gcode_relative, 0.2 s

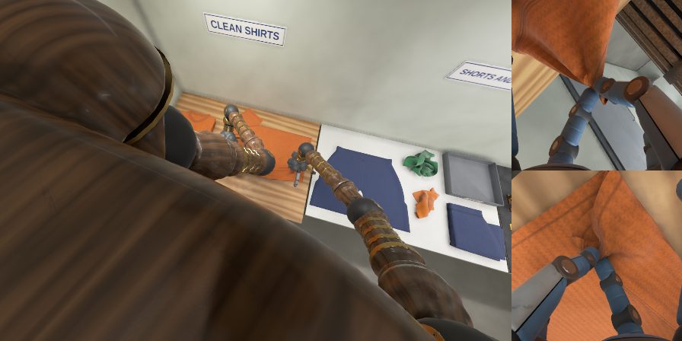R 556 69 847, 0 0 -100, -58 82 0, 0, tips 0 -9 182, 116 0 177, 0 9 182, -115 0 177. L 282 436 982, -72 -28 -64, 37 -93 0, 0, tips 0 10 179, 129 0 171, 0 -10 181, -116 0 177. Base. Head 38 70. Camera 80 35 1937, 26 20 -94, 61 -79 0

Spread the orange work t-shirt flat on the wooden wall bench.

T1 G91 G1 X-0.7 Y-0.8 Z1.5
T2 G91 G1 X1.4 Y0.3 Z0.4 A0.0 B0.0 C0.0 S0.2
